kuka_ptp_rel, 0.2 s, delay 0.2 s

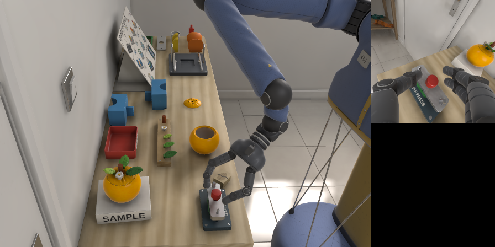R joints 100 10 -115 122 -56 -57 -122, 707 184 97, 73 35 -58, 60 -75 29, 49, tips 0 -37 177, 15 31 177, -15 38 178. Torso joints 638. Camera 968 844 858, -18 -78 -60, -98 21 3

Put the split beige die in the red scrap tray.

PTP_REL {A1 -0.41, A2 6.36, A3 -0.71, A4 3.62, A5 6.06, A6 2.87, A7 -8.01}
GRIP(81.3)
SET_middle({middle_x 0.0, middle_y -0.9, middle_z 0.5})
